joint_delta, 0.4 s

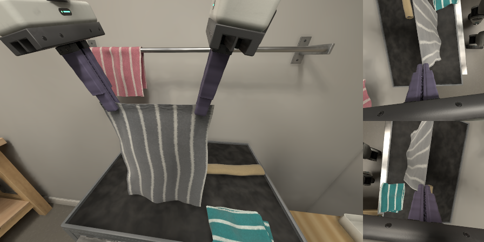R joints 133 11 -82 80 121 -96 -22, 395 45 1306, 22 21 -95, 96 14 25, 2. L joints 142 55 -89 103 124 -108 -26, 366 241 1306, 26 -13 -96, -96 -14 -24, 2. Torso joints 402. Base. Head 15 28. Camera 158 24 1399, 85 23 -47, 26 -97 0

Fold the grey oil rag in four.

R463510471542437563498501 L454531487549427564478501 B500500500
